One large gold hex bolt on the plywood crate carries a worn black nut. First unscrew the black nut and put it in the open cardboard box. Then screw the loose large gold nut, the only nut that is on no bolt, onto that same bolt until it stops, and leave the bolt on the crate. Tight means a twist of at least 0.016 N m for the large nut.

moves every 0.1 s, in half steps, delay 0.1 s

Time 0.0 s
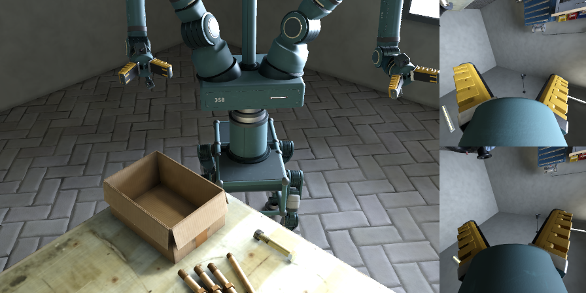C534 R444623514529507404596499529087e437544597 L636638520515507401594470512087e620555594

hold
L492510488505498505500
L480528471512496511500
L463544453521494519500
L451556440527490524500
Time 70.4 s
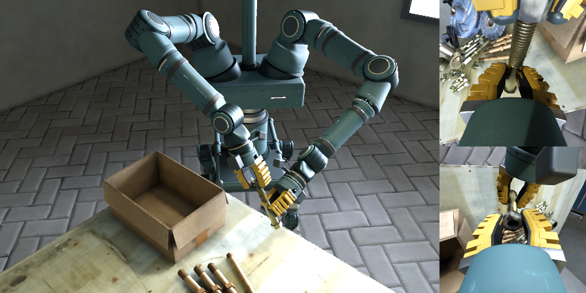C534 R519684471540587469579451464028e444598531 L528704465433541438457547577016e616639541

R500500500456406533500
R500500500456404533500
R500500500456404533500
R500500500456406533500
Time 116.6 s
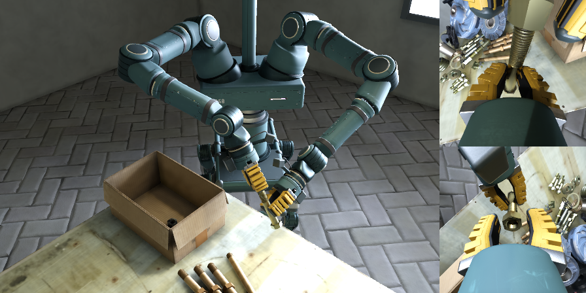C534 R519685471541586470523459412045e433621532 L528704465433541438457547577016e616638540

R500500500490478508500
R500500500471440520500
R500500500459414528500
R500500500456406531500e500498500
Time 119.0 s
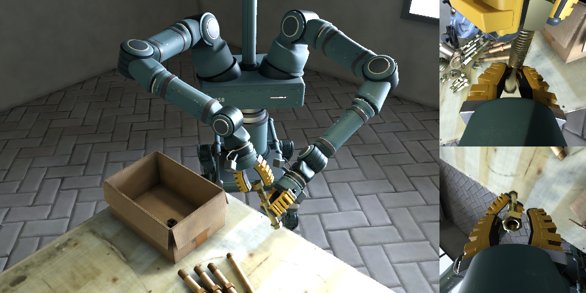C534 R519686471540587470412545513045e434618532 L528704465433541438457547577016e616638541

hold
R500498502500500500477
hold
R500500500
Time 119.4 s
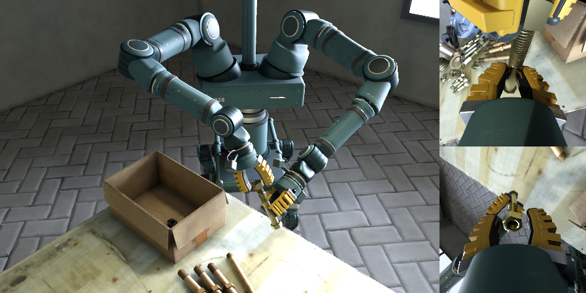C534 R519685471541586470412546512045e433618532 L528704465433541438457547577016e616638541

hold
hold
hold
R500500500510522492500
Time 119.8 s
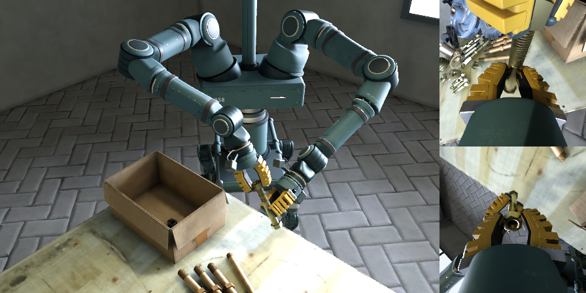C534 R519685470541586470412546512028e433618532 L528704465433541438457547577016e616638541

R500500500529560480495
R500500500541588472500e500502500
R500500500544594469500
R500502500546596467500
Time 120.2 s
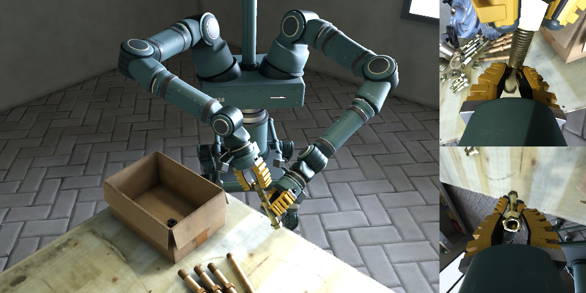C534 R519685470540587470430550552028e434618532 L528704465433541438457547577016e616638541

R500500500544594469500e500502500
R502500500544594469500
R502500500546596467500
R500500500546598467500e498508500
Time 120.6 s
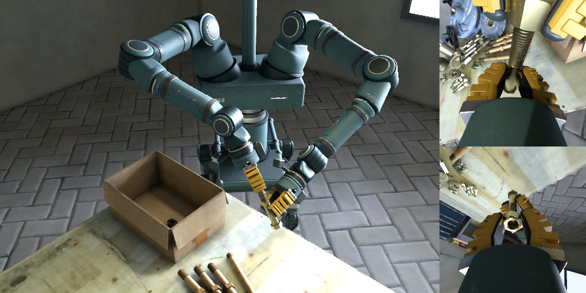C534 R519686471540587470497534594028e434618532 L528704465433541438457547577016e616638540

R500500500546598467500
R500502500544596467500
R502502500544596467500
R502500500544594469500
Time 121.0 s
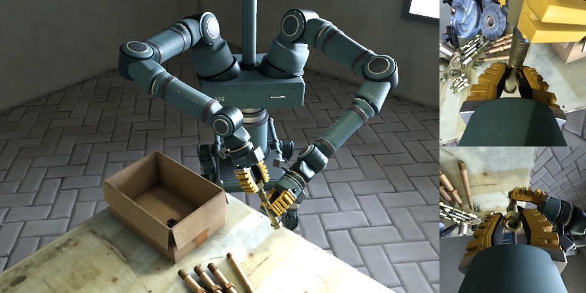C534 R519686470541587470567494574028e433619532 L528704465433541438457547577016e616638541

R500500500546596467500e500504500
R500500500546594469500
R500500500544594469500e500506500
R502498500544596469500
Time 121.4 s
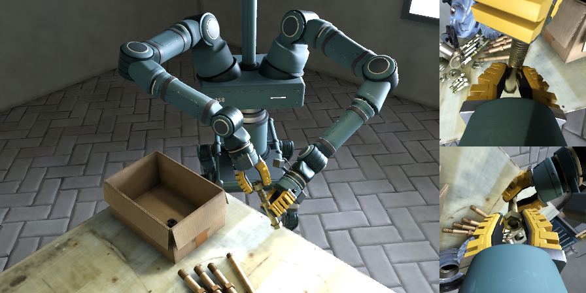C534 R519686470540587471591459505028e433619532 L528704465433541438457546577016e616638540

R500500500546598467500e498512500
R500500498544594467500
R500502500546596467500
R500502502536574475518
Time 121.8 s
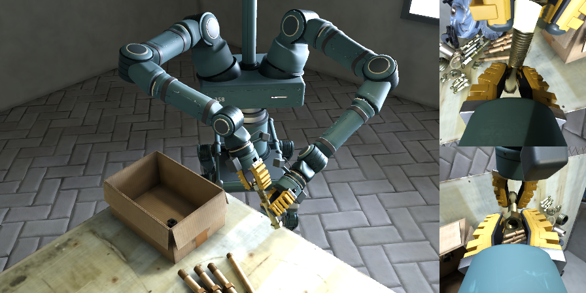C534 R519685470541586470555451433028e433621532 L528703465433541438457547577016e616638541

R500500500517538487500
hold
hold
hold
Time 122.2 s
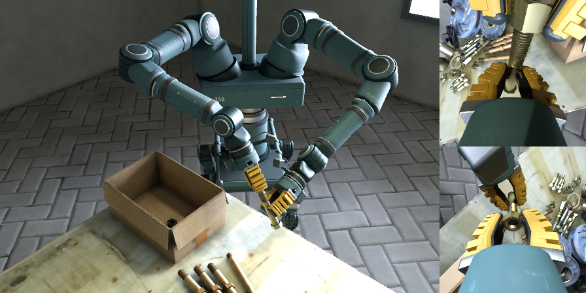C534 R519686470540586470523459412028e433621532 L528704465433541438457547577016e616638541

hold
R500500500490478508500
R500500500473440521500e500502500
R500500500459412530500
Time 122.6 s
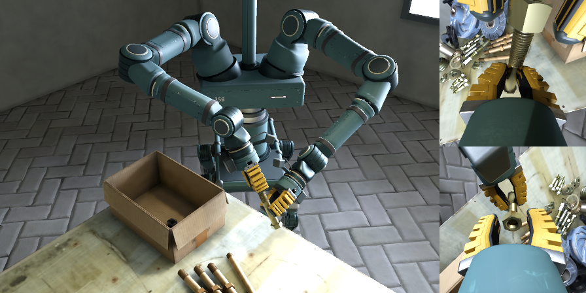C534 R519686470540587470530457415046e433621532 L528704465433541438457547577016e616638541

R500500502454404531500
R502498502454404531500
R500500500456406531500e502500498
R500500500456406533500
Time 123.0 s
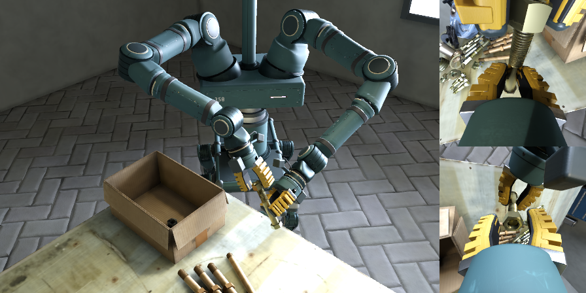C534 R519686471541586470582451471046e433620532 L528704465433541438457547577016e616638541

R500500500454404533500
R502498500454404531500e500500500
R500498500454404531500
R498500500454404531500
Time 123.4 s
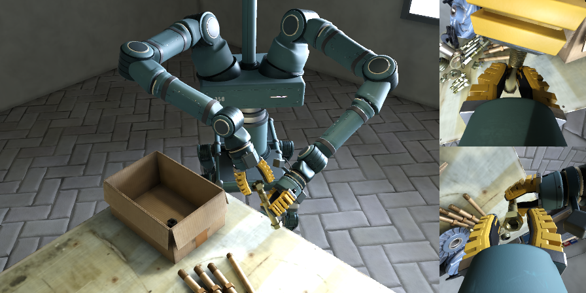C534 R519686470541587470584477548046e433619532 L528704465433541438457547577016e616638541

R500500500456406533500e502496500
R502500500456404533500
R500500502454404533500
R498498500454406531500
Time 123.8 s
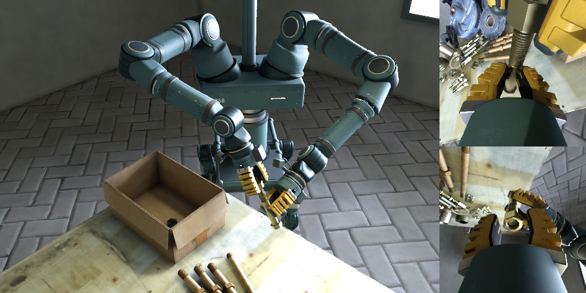C534 R519686470540587471530518594046e434619532 L528704465433541438457546577016e616638540

R500500502456406531500e498504500
R500500500454402533500
R498500500454406531500
R500500500456404533500
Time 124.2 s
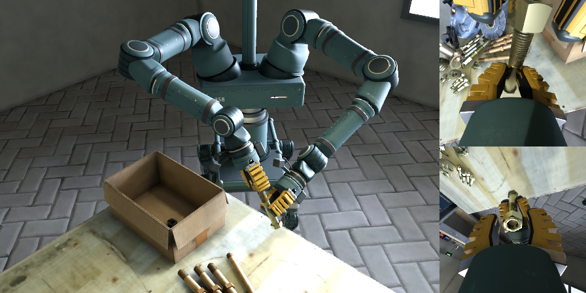C534 R519686470541586470456547577046e434618532 L528704465433541438457547577016e616638541

R502500500456404533500e502504498
R500500500466426525500
R498500500483462513500
hold
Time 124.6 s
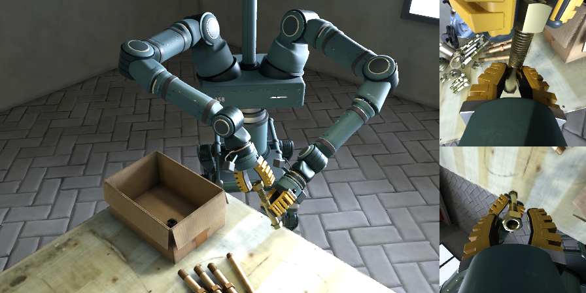C534 R519686470540587471413546517046e434618532 L528704465433541438457547577016e616638541

R502500500
hold
R500500502500502500476
hold
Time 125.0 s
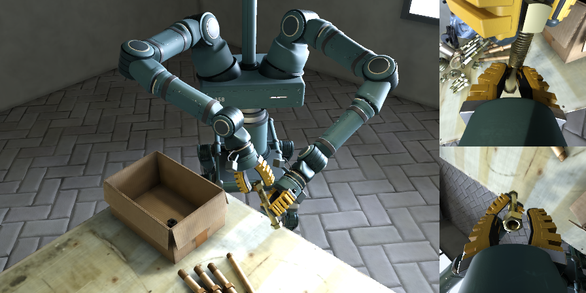C534 R519686470540587471412545512046e434618531 L528704465433541438457547577016e616638541

hold
hold
hold
hold
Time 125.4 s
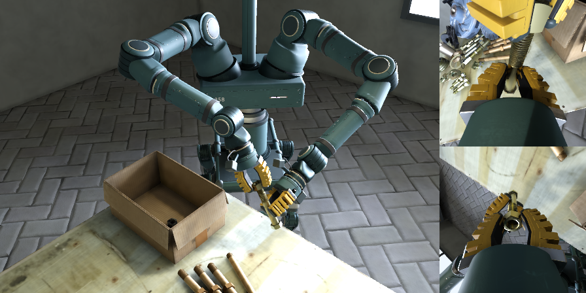C534 R519686470540587471412545513028e434618532 L528704465433541438457547577016e616638541

hold
hold
R500500500510520492495
R500500500527560479500
R500500500541588470500
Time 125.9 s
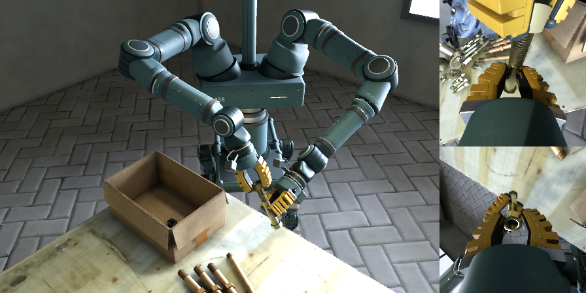C534 R519686470540587471414547519028e434618532 L528704465433541438457547577016e616638541

R500500500544594469500e500504500
R500500500544594469500
R500500500546596467500
R500500500546598467500e500502500
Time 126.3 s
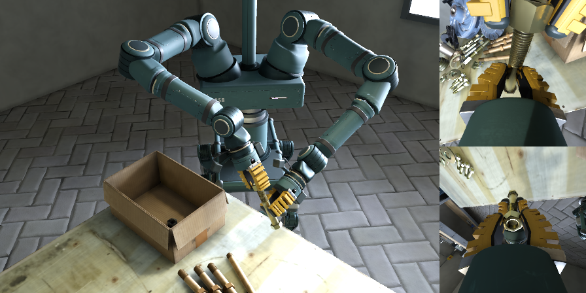C534 R519686470540587470460546580028e434618532 L528704465433541438457547577016e616638540

R500502500544594469500
R500502500546598467500e498510500
R500500500544596467500
R500500500544596467500
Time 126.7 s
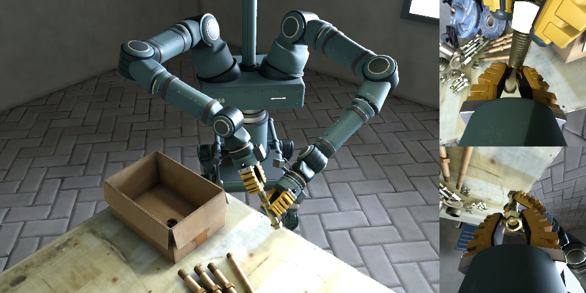C534 R519686470540587471535515592028e434619532 L528704465433541438457547577016e616638540

R502502500546596467500
R502500500546598467500e500504500
R502500500546598467500
R500500500546594469500
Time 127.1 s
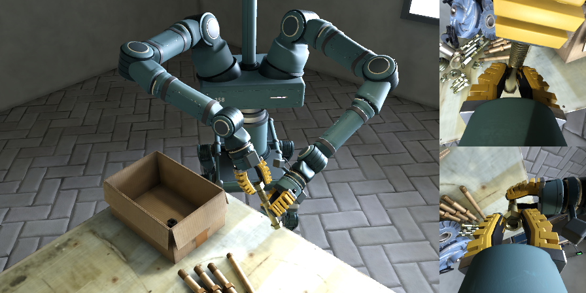C534 R519686470541586470587474543028e433620532 L528704465433541438457547577016e616638541

R500500500546596467500e500504500
R500500500544596467500
R500500500546598467500e498512500
R502500500546598467500
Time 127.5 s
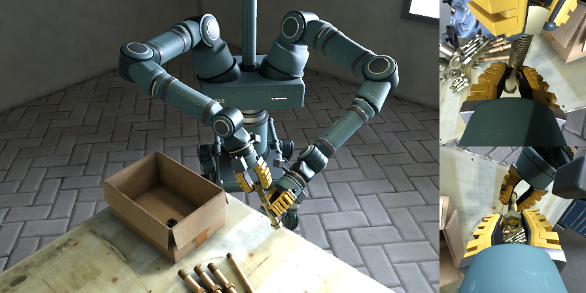C534 R519686470541586470580451467028e433620532 L528704465433541438457547577016e616638540

R502502500544594469500
R500504500536574475518
R500500500517534487500
hold
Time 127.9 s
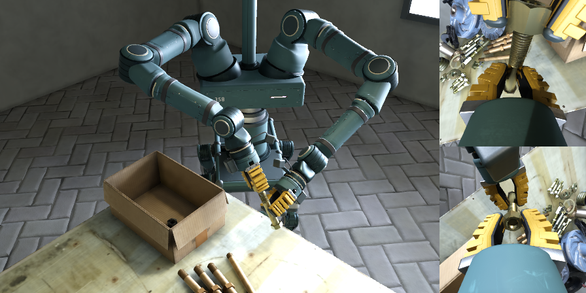C534 R519686470540587470528458414028e433622532 L528704465433541438457547577016e616639541

hold
hold
hold
R500500500490478508500
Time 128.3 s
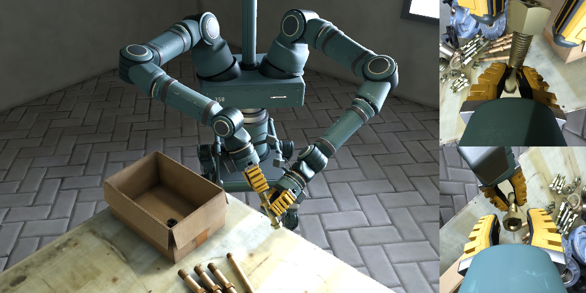C534 R519686470541586470523459412046e433622532 L528704465433541438457547577016e616638541

R500500500471440520500
R500498500459414530500e500498500
R500498502456408531500
R500500500456404533500
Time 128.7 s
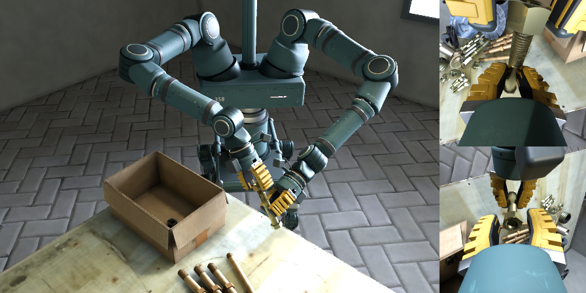C534 R520686470540587470566450444046e433621532 L528704465433541438457547577016e616638541

R500500500454404533500
R500500500454404531500e500502500
R500500500456404531500
R500500500454404533500
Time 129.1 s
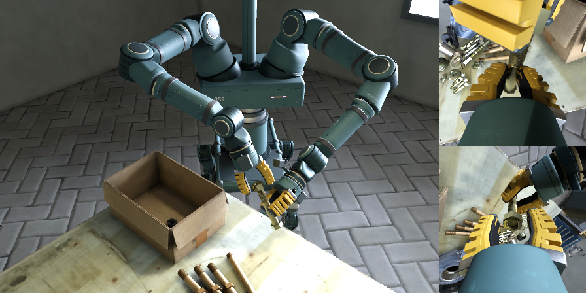C534 R519686470541587471591464520046e433620532 L528704465433541438457547577016e616638541

R500498500454404533500
R500498502456404531500e500500500
R500500500456406531500
R500502500454404531500
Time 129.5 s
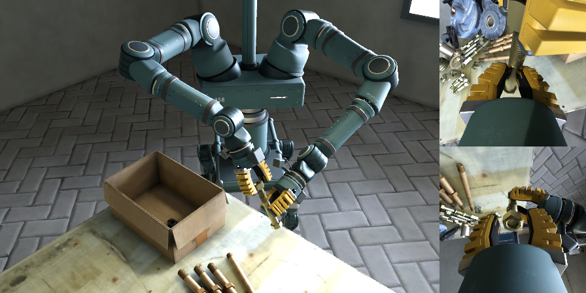C534 R519686470541587471556502583046e434619532 L528704465433541438457547577016e616638541

R500500500454404533500
R500500502454404533500e500500500
R500498500454404533500
R500500500454402533500
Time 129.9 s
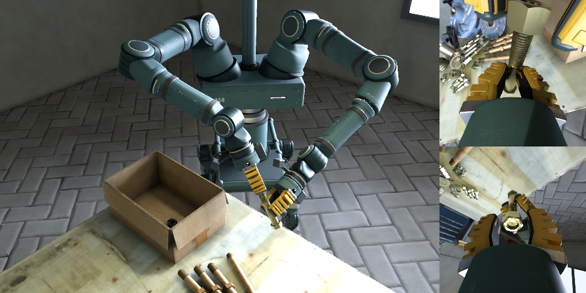C534 R520686470540586470484539591046e434618531 L528704465433541438457547577016e616638541

R500500500456404531500e500502500
R500500500454404533500
R498500500454404533500
R500498500466426525500
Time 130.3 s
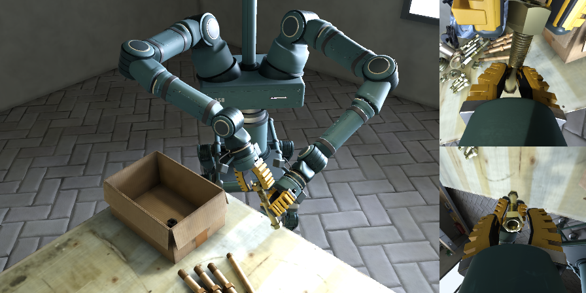C534 R519686470540586470422550538046e434618531 L528704465433541438457547577016e616638541

R500498500485466511500
hold
hold
R500500500500500500476
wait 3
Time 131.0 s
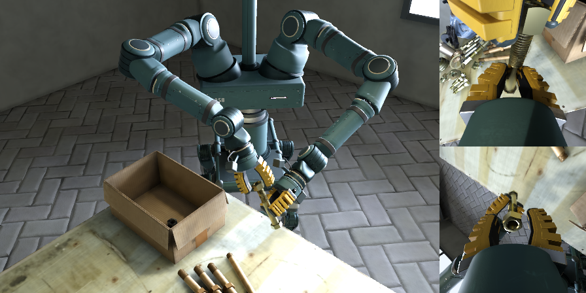C534 R519686470541587471412545512046e434617531 L528704465433541438457547577016e616638540

hold
hold
hold
hold
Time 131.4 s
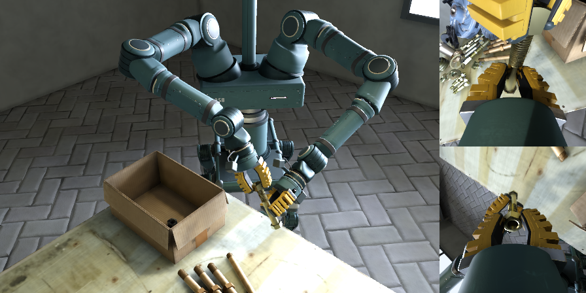C534 R519686470541587471412545512028e434617531 L528704465433541438457547577016e616638541

R502500502502506498495e496508501
R502500500519540486500
R500500500537576473500
R500502500544592469500
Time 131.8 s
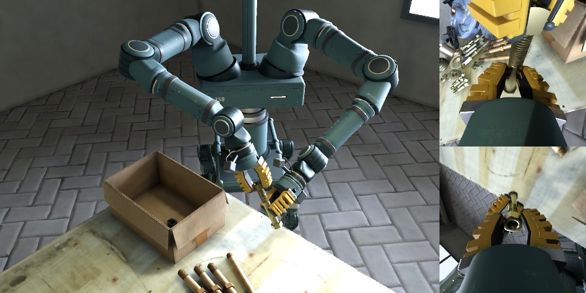C534 R520686470541586471416548526028e434618531 L529704465433541438457547577016e616638541

R500500500544596469500
R502500502544594469500e500504500
R500500500546596467500
R500500500546596467500
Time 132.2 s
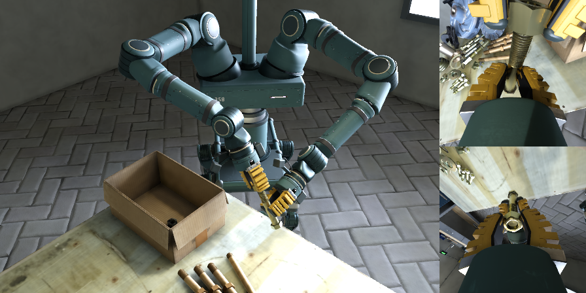C534 R519686470540586470470543585028e434618531 L528704465433541438457547577016e616639541

R500498500544596469500e500502500
R502500500544596469500
R500502500544594467500
R500500500546594467500e498508500
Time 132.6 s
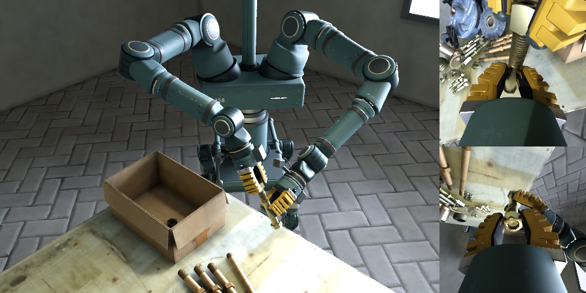C534 R520686470540587470544510589028e434619532 L528704465433541438457546577016e616639541

R500500500546596469500
R502500500546596469500
R502502500546596467500e500506500
R500500500546598467500
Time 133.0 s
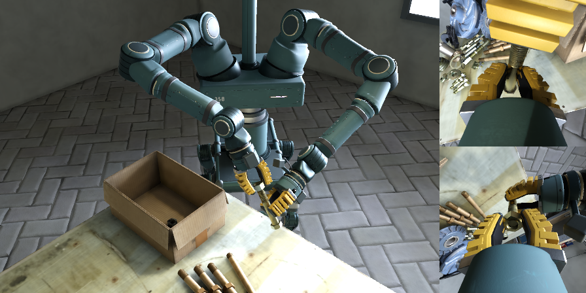C534 R520686470540587471589471535028e434620531 L528704465433541438457547577016e616638541

R500500500546598467500e498506502
R500498500544594469500
R500500500544594469500e498510500
R500500498546598467500
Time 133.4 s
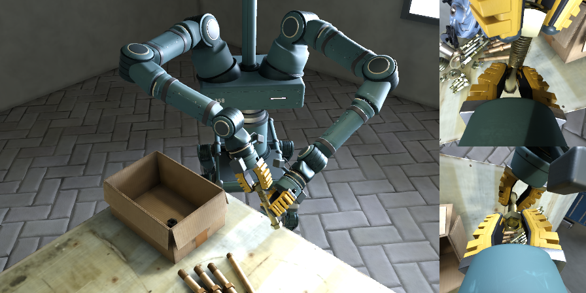C534 R520686470541587471575450457028e433621532 L528704465433541438457546577016e616638540

R500502500541588470518
R500504502527554481500
hold
R500498500
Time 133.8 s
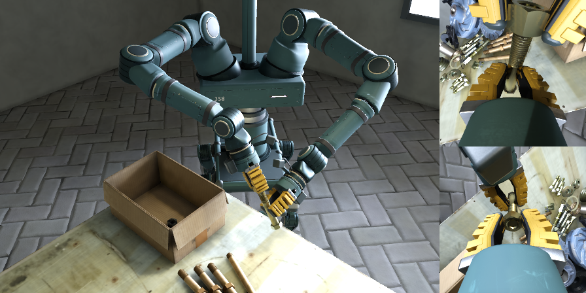C534 R520687470541587471525459412034e433622532 L528704465433541438457547577016e616638541

R500498500497494503500
R500500500481460514500
R500500500464424525500e500500500
R500500500456408531500
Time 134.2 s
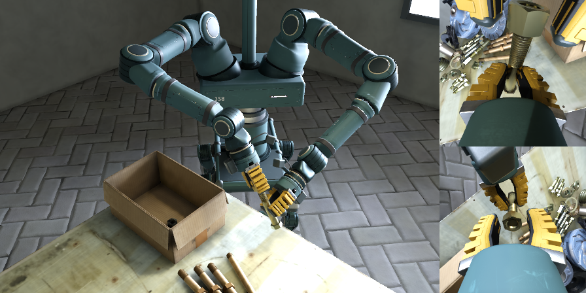C534 R520687470540587471536455418046e433621532 L528704465433541438457547577016e616638541

R500500500456406531500
R502498502454402533500e500498500
R500500502454402533500
R500500500454406531500
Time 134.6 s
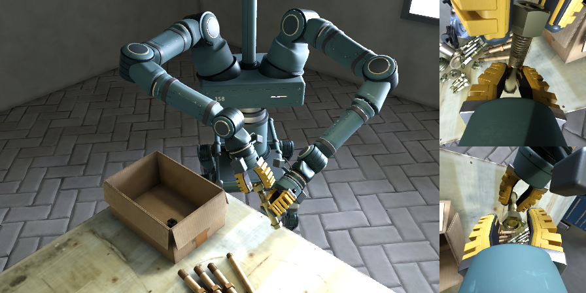C534 R520686470540587471586453481046e434621532 L528704465433541438457547577016e616638541

R500500498454404531500
R500500500454402533500e502496500
R500500500456406533500
R500500502454402533500
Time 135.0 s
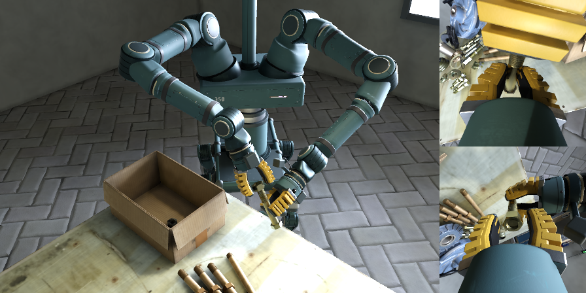C534 R520687470541586470581481556046e434619531 L528704465433541438457547577016e616638541

R500496500454402533500e498502500
R498500502456406531500
R500502500454406531500
R500502500454402533500
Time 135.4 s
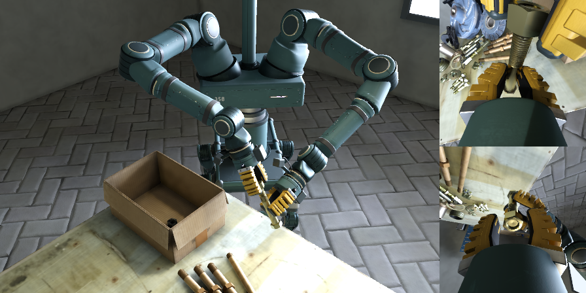C534 R520686470540587471522522595046e434619531 L528703465433541438457547577016e616638541

R500498500454404533500e502496500
R500498500454404533500
R500500500456404531500
R500496500456404531500e498502500
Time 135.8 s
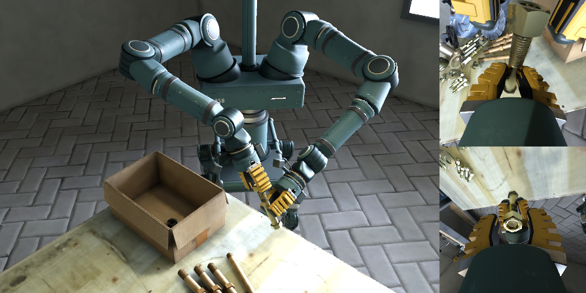C534 R520687470540586470448548571046e434618531 L528704465433541438457546577016e616638540

R500500502459412530500
R500500500473446519500
R500502500490482506500
hold
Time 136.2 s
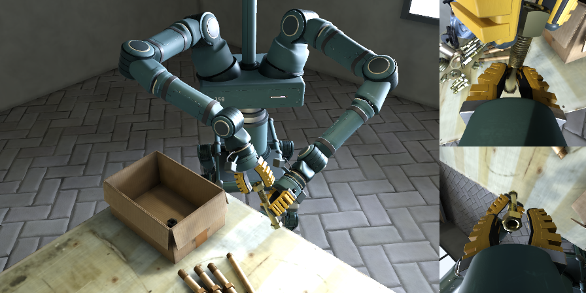C534 R519687470540587470412546514046e434618531 L528704465433541438457547577016e616638541

R500500500500500500500
hold
R502500500500500500476
hold
